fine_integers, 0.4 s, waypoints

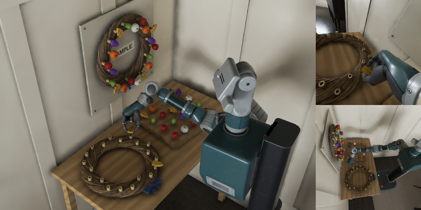R 609 -155 88, -18 30 -94, 80 60 4, 18, tips 15 23 124, 15 68 125, 6 44 65, -10 41 58, -22 41 53. Base. Camera -247 903 1317, 43 -65 -62, -83 -56 0
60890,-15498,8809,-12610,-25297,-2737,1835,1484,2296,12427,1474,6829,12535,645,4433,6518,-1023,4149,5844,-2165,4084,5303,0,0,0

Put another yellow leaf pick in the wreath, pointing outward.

60871,-15545,8343,-12616,-25302,-2735,321,1519,2903,12329,1610,6180,12351,643,4436,6548,-1001,4140,5850,-2117,4083,5292,3,-15,-1
